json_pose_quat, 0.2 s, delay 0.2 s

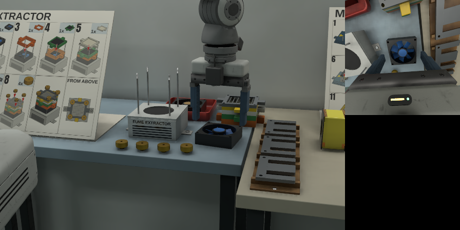R 362 -442 854, 0 0 -100, -36 -93 0, 93. Base. Camera -553 -398 1141, 95 6 -30, 6 -100 -1
{"arm": {"position": [0.362, -0.442, 0.854], "rotation": [0.000, -0.983, 0.182, 0.002], "gripper": 0.093}, "base": [0.000, 0.000, 0.000]}

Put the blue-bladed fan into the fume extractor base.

{"arm": {"position": [0.362, -0.443, 0.825], "rotation": [0.000, -0.983, 0.181, 0.001], "gripper": 0.092}}
